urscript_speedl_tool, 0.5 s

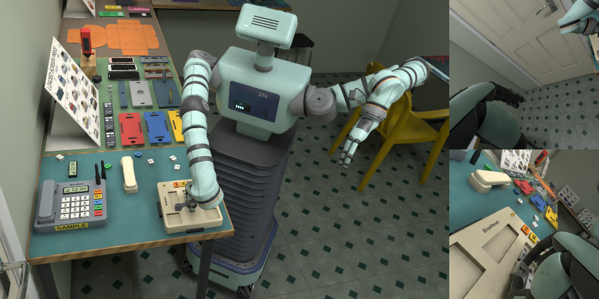R -10 900 858, -4 99 11, -27 -12 95, 10, tips 15 23 91, 15 54 92, 6 38 52. L 416 620 825, 0 100 0, 55 0 83, 81, tips 13 10 103, 18 -89 104, 3 -90 105. Base. Camera 933, 7 61 79, 99 -11 0

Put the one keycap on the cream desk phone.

speedl(in_tool([0.000, 0.000, 0.000, 0.00, 0.00, 0.00]), a=5) # right
rq_move(206) # right
set_thumb([0.000, -0.020, 0.006]) # right
set_index([-0.005, 0.023, 0.008]) # right
set_middle([0.000, 0.000, 0.000]) # right
speedl(in_tool([0.000, 0.000, 0.000, 0.00, 0.00, 0.00]), a=5) # left
rq_move(0) # left
set_thumb([0.000, 0.000, 0.000]) # left
set_index([0.000, 0.000, 0.000]) # left
set_middle([0.000, 0.000, 0.000]) # left
set_base([0.000, 0.000, 0.000])
